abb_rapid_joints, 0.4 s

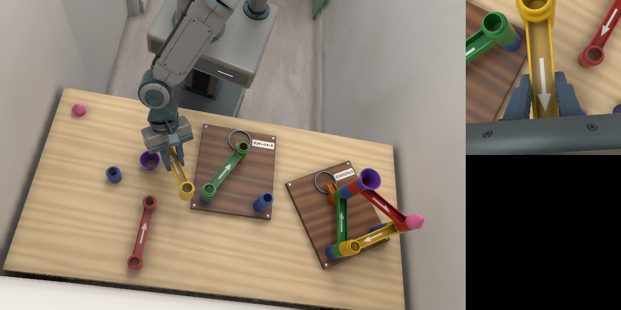R joints -43 32 -46 128 88 39 64, 524 101 909, 35 33 -88, 69 -72 0, 25. Torso joints 512. Base. Camera 818 200 1769, -40 4 -92, -30 94 17
MoveAbsJ [-42.7,31.6,-46.0,128.0,88.4,39.1,64.2], vmax, fine, tool0;
g_MoveTo 25.2;
Set_torso [511.8];
Set_base [0.0,0.0,0.0];

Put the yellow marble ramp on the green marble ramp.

MoveAbsJ [-43.4,30.4,-44.7,125.0,78.3,45.1,59.8], vmax, fine, tool0;
g_MoveTo 15.3;
